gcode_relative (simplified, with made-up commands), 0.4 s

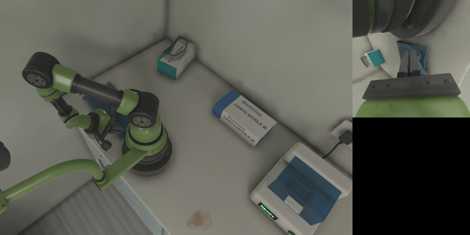R 129 32 56, -23 -64 -73, -9 76 -64, 2. Camera -308 221 809, 36 -42 -83, -69 -72 6

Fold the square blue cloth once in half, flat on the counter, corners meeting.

G91 G1 X18.3 Y-28.9 Z37.4 A3.0 B2.3 C-5.1 S0.0
